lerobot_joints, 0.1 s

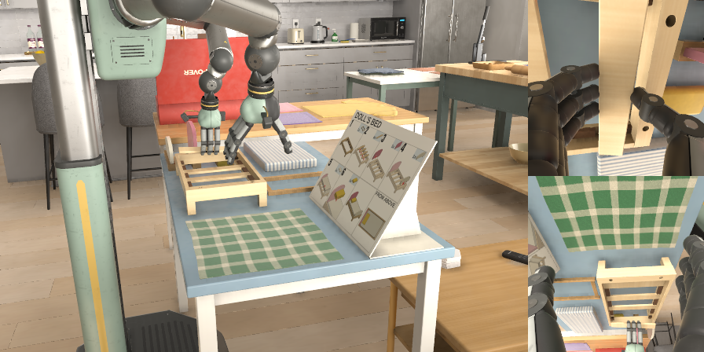R joints 111 87 -124 139 -69 0 -39, 314 -300 228, 1 26 -97, -100 1 0, 126, tips 0 -75 145, 23 74 147, 0 74 147, -23 74 147. L joints 84 39 -125 133 -74 -25 91, 279 240 108, -6 18 -98, 5 98 18, 29, tips 0 23 144, 23 -23 146, 0 -23 146, -23 -23 146. Torso joints 804. Base. Camera 15 -1417 534, 26 92 -31, 96 -28 -3
{"right_j1.pos": 111.4, "right_j2.pos": 87.0, "right_j3.pos": -124.2, "right_j4.pos": 139.4, "right_j5.pos": -68.7, "right_j6.pos": 0.0, "right_j7.pos": -38.8, "right_grip.pos": 100, "right_thumb_x.pos": 0.0, "right_thumb_y.pos": -75.3, "right_thumb_z.pos": 145.1, "right_index_x.pos": 23.0, "right_index_y.pos": 73.6, "right_index_z.pos": 146.7, "right_middle_x.pos": 0.0, "right_middle_y.pos": 73.6, "right_middle_z.pos": 146.7, "right_ring_x.pos": -23.0, "right_ring_y.pos": 73.6, "right_ring_z.pos": 146.7, "left_j1.pos": 84.3, "left_j2.pos": 38.9, "left_j3.pos": -125.0, "left_j4.pos": 132.7, "left_j5.pos": -74.2, "left_j6.pos": -25.1, "left_j7.pos": 91.1, "left_grip.pos": 23, "left_thumb_x.pos": 0.0, "left_thumb_y.pos": 23.5, "left_thumb_z.pos": 143.9, "left_index_x.pos": 23.0, "left_index_y.pos": -23.3, "left_index_z.pos": 146.4, "left_middle_x.pos": 0.0, "left_middle_y.pos": -23.3, "left_middle_z.pos": 146.1, "left_ring_x.pos": -23.0, "left_ring_y.pos": -23.1, "left_ring_z.pos": 146.4, "t1.pos": 803.9, "forward.pos": 0.0, "left.pos": 0.0, "turn_left.pos": 0.0}

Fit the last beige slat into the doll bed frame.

{"right_j1.pos": 111.4, "right_j2.pos": 87.0, "right_j3.pos": -124.2, "right_j4.pos": 139.4, "right_j5.pos": -68.7, "right_j6.pos": 0.1, "right_j7.pos": -38.8, "right_grip.pos": 100, "right_thumb_x.pos": 0.0, "right_thumb_y.pos": -75.3, "right_thumb_z.pos": 145.1, "right_index_x.pos": 23.0, "right_index_y.pos": 73.6, "right_index_z.pos": 146.8, "right_middle_x.pos": 0.0, "right_middle_y.pos": 73.6, "right_middle_z.pos": 146.8, "right_ring_x.pos": -23.0, "right_ring_y.pos": 73.6, "right_ring_z.pos": 146.8, "left_j1.pos": 83.3, "left_j2.pos": 38.8, "left_j3.pos": -125.6, "left_j4.pos": 132.6, "left_j5.pos": -73.6, "left_j6.pos": -27.6, "left_j7.pos": 90.8, "left_grip.pos": 11, "left_thumb_x.pos": 0.0, "left_thumb_y.pos": -0.6, "left_thumb_z.pos": 133.9, "left_index_x.pos": 23.0, "left_index_y.pos": -8.5, "left_index_z.pos": 141.6, "left_middle_x.pos": 0.0, "left_middle_y.pos": -9.5, "left_middle_z.pos": 142.2, "left_ring_x.pos": -23.0, "left_ring_y.pos": -8.8, "left_ring_z.pos": 142.1, "t1.pos": 803.9, "forward.pos": 0.0, "left.pos": 0.1, "turn_left.pos": 0.0}
